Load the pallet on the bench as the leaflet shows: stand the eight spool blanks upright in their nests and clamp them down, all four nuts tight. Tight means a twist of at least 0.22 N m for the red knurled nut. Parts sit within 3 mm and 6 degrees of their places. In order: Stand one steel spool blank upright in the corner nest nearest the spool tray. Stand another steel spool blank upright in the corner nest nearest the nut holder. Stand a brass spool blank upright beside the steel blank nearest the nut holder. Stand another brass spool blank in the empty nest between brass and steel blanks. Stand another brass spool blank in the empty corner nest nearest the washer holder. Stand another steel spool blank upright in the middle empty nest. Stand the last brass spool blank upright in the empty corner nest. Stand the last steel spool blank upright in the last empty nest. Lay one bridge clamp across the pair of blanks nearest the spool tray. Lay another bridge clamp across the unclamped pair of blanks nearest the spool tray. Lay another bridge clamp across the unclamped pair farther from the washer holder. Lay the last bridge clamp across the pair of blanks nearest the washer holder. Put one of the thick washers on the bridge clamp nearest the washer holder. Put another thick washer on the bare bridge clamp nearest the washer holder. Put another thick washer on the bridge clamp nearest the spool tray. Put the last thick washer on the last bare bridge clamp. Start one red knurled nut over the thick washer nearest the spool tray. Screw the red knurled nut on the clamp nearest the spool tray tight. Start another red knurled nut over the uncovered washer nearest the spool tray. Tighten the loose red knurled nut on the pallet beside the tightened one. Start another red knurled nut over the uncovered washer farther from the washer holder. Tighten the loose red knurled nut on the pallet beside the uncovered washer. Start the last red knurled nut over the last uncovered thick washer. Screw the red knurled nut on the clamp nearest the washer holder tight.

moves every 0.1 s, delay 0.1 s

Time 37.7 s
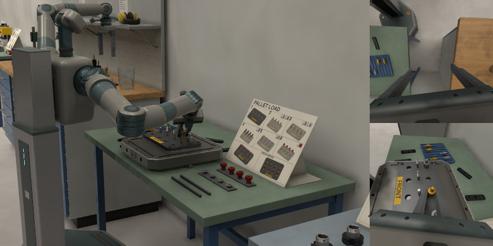C514 R495652797484571569597500523025e450609687 L384583994500600500437500578128e308523957

hold
hold
R499499500500500500511
hold
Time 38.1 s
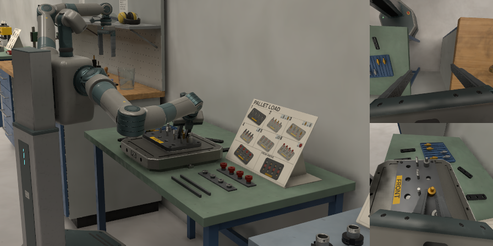C514 R495653797484571569597500523025e450609687 L384583994500600500437500578128e308523957

hold
hold
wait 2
R498488501499501500500e502500501
R497477504496503499500e506498503
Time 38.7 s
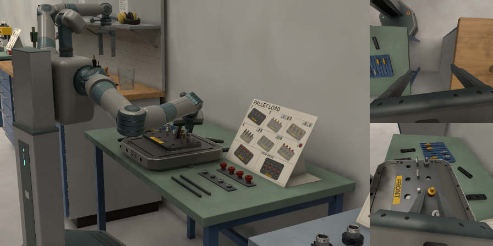C514 R495653798484571569597500523036e450609687 L384583994500600500437500578128e308523957

R494469513492507498500
R490467524487510497500
R486470535483513497500
R483474542481514498500
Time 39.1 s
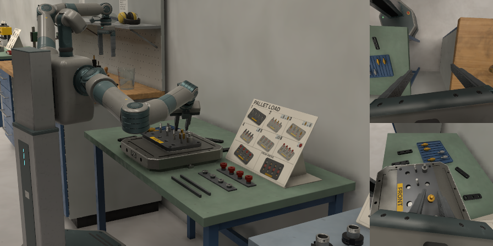C514 R494644802490578562599500515036e453606689 L384583994500600500437500578128e308522957

R481479546481515498500
R480483547481515499500
R480486548481515500500
R480488548481515500503e569435587
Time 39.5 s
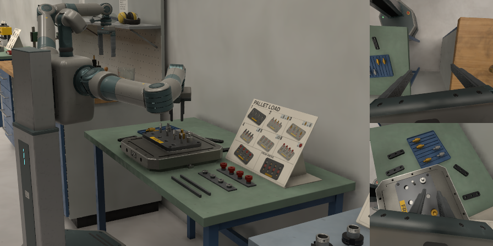C514 R488638817500590544600500499036e474590701 L384583994500600500437500578128e308522957

R479490549481515501500e561432598
R479492550481515502500e551434605
R479494549481516503500e539439610
R479495549481516504500e528447612
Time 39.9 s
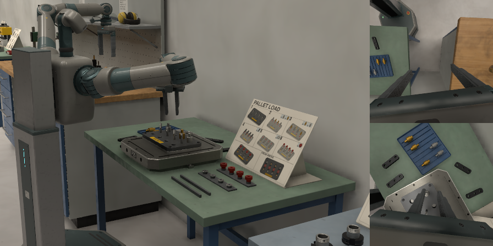C514 R483635833504597523598500482039e495569730 L384583994500600500437500578128e308523957

R479497549481515504500e518456610
R479498550482515505503e509466607
R480501550482515506500e503476602
R479502550482515507500e498485597
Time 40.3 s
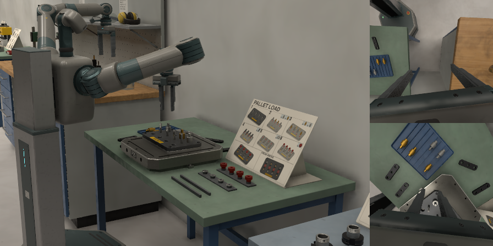C514 R477634849500600501594500465042e504553765 L384583994500600500437500578128e307522957

R479505549482515508500e494494592
R479507549483515509500
R480510548483515509500
R480512547484515510500
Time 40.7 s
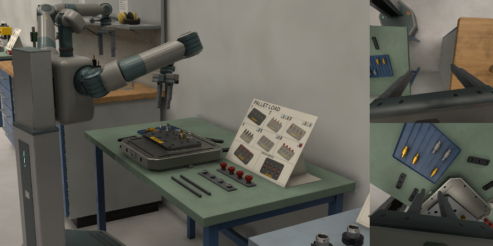C514 R471636866489598482587500450042e503550796 L384583994500600500437500578128e307522957

R481516546484515511500
R482519545485514511500
R483524543486514512500
R483529540486515512500
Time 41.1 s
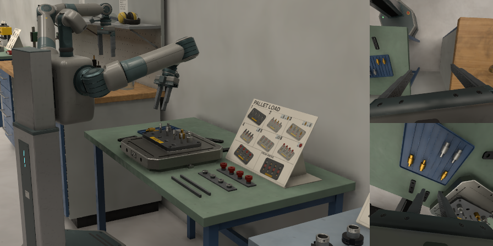C514 R465641881473591467577500436042e499557819 L384583994500600500437500578128e307522957

R485535535486515513500
R487541529487515514500
R491546521488514514500
R494548513490513513500
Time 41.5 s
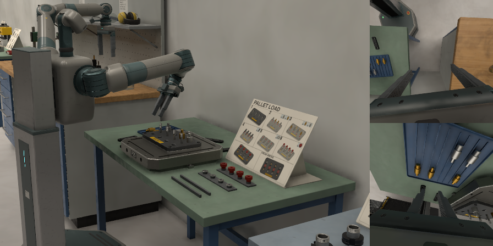C514 R461653893454579460565500424042e495572836 L384583994500600500437500578128e307522957

R497538506493509509500
R498524501
R499510499
hold
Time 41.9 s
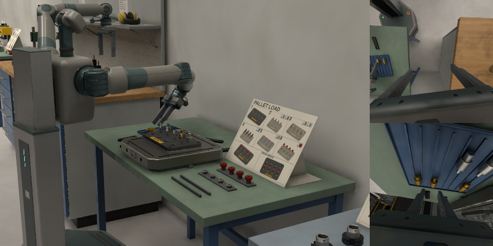C514 R460664896442570459558500418042e493588842 L384583994500600500437500578128e307522957

hold
hold
hold
hold
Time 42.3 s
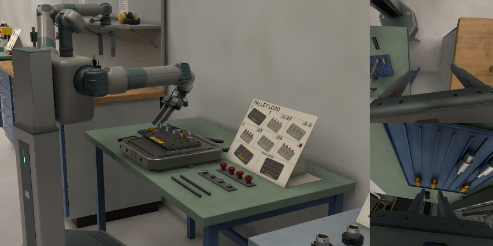C514 R460665896442571459558500418042e493589843 L384583994500600500437500578128e307522957

hold
R500499498
R501499497
hold
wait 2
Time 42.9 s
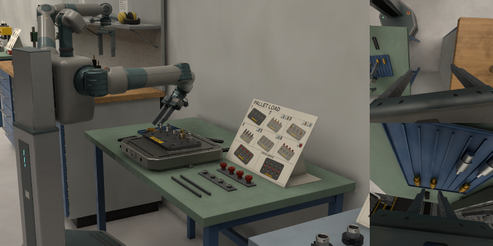C514 R460665895442571459558500418042e493589842 L384583994500600500437500578128e307522957

hold
R500506497500501500500
R501513495e499507502
R502518495
R502517496
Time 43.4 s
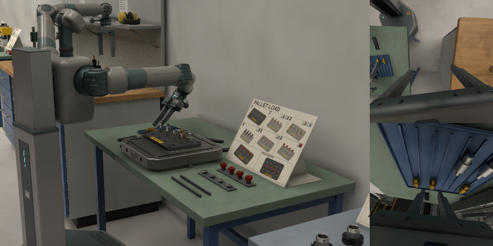C514 R460667895442571459557500418042e493589842 L384583994500600500437500578128e307522957

R501516497
R500514498
R500510498
hold
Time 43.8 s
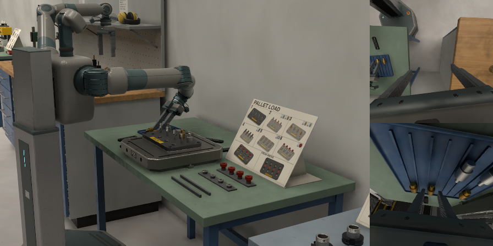C514 R461672894442570459557500418042e493592842 L384583994500600500437500578128e307522957

hold
hold
R499500499501500500460
R499500499501500500460
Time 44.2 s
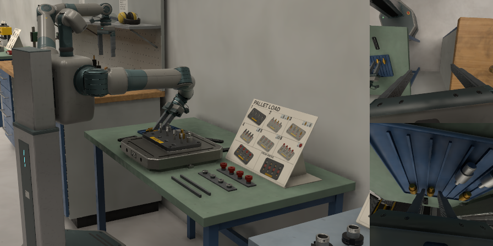C514 R461674894442571459557500418042e493593842 L384583994500600500437500578128e307522957

R500499499500500500470
hold
hold
hold
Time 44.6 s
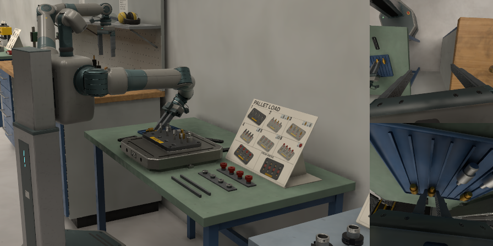C514 R461674894442571460557500418025e493593842 L384583994500600500437500578128e307522957

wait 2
R500489498501498498500
R500477498503496497500
R500465497506492493500
R501459495509488491500
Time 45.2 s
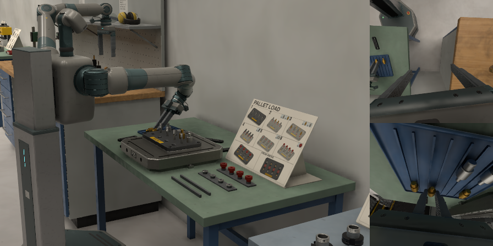C514 R461670894444573459559500419025e493591842 L384583994500600500437500578128e307522957

R502455491511486488500
R503455488512484488500
R505455484513483488500
R506457480513483488500
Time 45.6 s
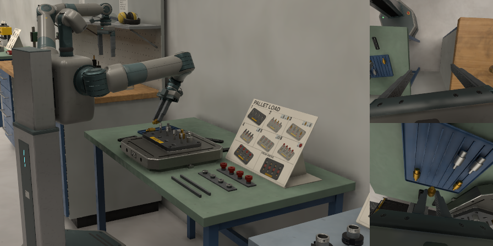C514 R461656892461584461571500430025e495575837 L384583994500600500437500578128e307522957

R508460476514483489500e506452466
R509462472515483490500
R510465468515483491500
R511468465516483491500
